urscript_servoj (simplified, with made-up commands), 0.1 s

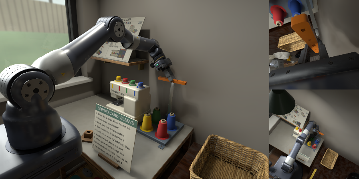R joints -1 67 30 -41 83 96, 724 -131 298, 4 -65 -76, 100 2 4, 24. Torso joints 580. Base. Camera -62 -491 520, 73 59 -33, 64 -77 4
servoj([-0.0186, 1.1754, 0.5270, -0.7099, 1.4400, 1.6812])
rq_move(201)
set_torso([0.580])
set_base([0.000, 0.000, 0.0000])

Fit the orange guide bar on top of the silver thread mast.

servoj([-0.0179, 1.1977, 0.4850, -0.7086, 1.4552, 1.6676])
rq_move(214)
set_base([0.000, 0.000, -0.0003])
